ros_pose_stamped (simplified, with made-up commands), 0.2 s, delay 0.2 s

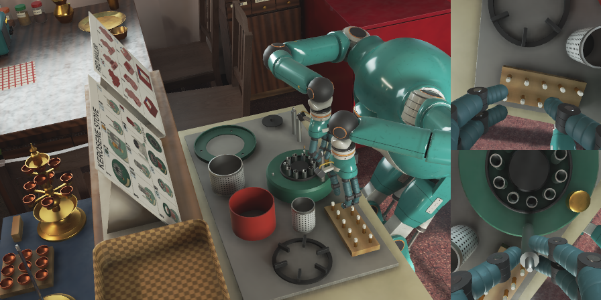R 371 149 170, 0 0 -100, -84 -54 0, 7, tips 0 -12 145, 12 11 146, -12 14 147. L 400 370 200, -1 0 -100, 14 -99 0, 35, tips 0 27 145, 12 -26 146, -12 -26 147. Base. Camera 892 1426 1245, -14 -79 -60, -96 26 -11
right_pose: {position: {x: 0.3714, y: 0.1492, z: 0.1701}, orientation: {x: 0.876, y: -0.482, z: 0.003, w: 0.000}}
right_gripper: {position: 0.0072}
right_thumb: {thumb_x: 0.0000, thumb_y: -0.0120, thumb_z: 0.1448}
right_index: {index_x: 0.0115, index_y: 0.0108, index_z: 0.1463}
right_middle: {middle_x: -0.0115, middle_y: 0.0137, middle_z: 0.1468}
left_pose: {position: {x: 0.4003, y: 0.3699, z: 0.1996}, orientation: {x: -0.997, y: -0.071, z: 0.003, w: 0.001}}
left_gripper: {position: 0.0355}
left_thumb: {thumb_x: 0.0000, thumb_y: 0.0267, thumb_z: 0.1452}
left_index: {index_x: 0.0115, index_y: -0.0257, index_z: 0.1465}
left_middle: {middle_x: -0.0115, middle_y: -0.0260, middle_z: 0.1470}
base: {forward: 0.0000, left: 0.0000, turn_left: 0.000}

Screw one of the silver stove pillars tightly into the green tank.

right_pose: {position: {x: 0.3715, y: 0.1490, z: 0.1711}, orientation: {x: 0.570, y: -0.821, z: 0.000, w: -0.001}}
right_gripper: {position: 0.0000}
right_thumb: {thumb_x: 0.0000, thumb_y: 0.0019, thumb_z: 0.1378}
right_index: {index_x: 0.0115, index_y: -0.0012, index_z: 0.1412}
right_middle: {middle_x: -0.0115, middle_y: -0.0004, middle_z: 0.1408}
left_pose: {position: {x: 0.4003, y: 0.3700, z: 0.1995}, orientation: {x: -0.997, y: -0.071, z: 0.003, w: 0.001}}
left_gripper: {position: 0.0353}
left_thumb: {thumb_x: 0.0000, thumb_y: 0.0266, thumb_z: 0.1452}
left_index: {index_x: 0.0115, index_y: -0.0256, index_z: 0.1465}
left_middle: {middle_x: -0.0115, middle_y: -0.0261, middle_z: 0.1469}
base: {forward: -0.0001, left: 0.0001, turn_left: 0.000}
